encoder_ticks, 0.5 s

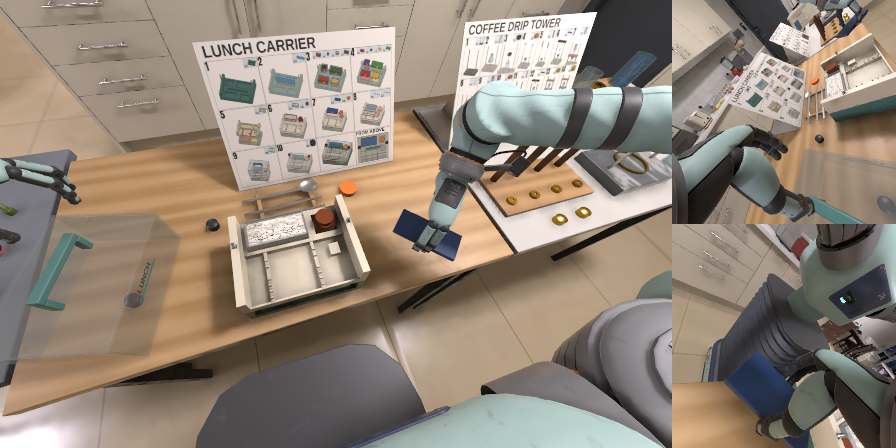R joints 87 95 -85 125 157 -86 -74, 332 -268 122, 0 0 -100, -70 71 0, 51, tips 12 6 105, 18 69 106, 3 70 105. L joints 135 105 -123 124 126 -49 -1, 450 282 213, 0 0 -100, -67 74 0, 61, tips 13 -3 104, 18 -76 105, 3 -76 106. Torso joints 172. Base. Camera 178 -23 511, 47 -19 -86, -28 -96 6
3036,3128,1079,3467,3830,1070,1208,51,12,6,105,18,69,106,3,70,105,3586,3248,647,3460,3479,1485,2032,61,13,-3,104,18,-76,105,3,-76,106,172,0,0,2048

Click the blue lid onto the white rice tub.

3100,3095,1059,3509,3742,1290,1412,36,14,27,103,17,56,104,3,64,104,3587,3250,647,3461,3479,1483,2034,60,13,-3,104,18,-76,105,3,-76,106,172,0,0,2048
